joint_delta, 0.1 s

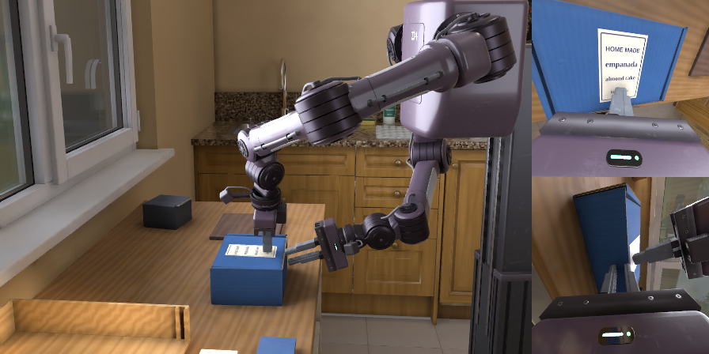R joints -16 11 -62 89 69 -4 -77, 381 -60 73, 94 -13 -31, 31 -4 95, 14. L joints 71 16 -100 83 -55 -6 145, 437 -62 98, -3 -34 -94, -13 -93 35, 0. Torso joints 901. Base. Camera 502 1345 588, -4 -97 -23, -100 5 -1

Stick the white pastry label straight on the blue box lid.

R501500501500499499500501 L495503500510497497505501 B500500500
